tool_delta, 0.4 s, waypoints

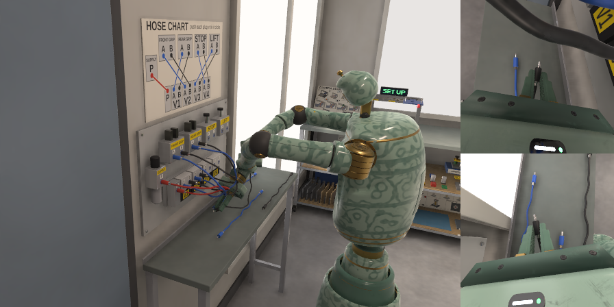R 121 668 1706, 9 78 62, 99 -2 -13, 12. L -22 687 1347, -51 67 -54, -79 -10 61, 12. Base. Camera 773, 1 32 95, 100 -3 0

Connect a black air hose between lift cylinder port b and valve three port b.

R531486418530500462488 L502526429464491531488 B500500500
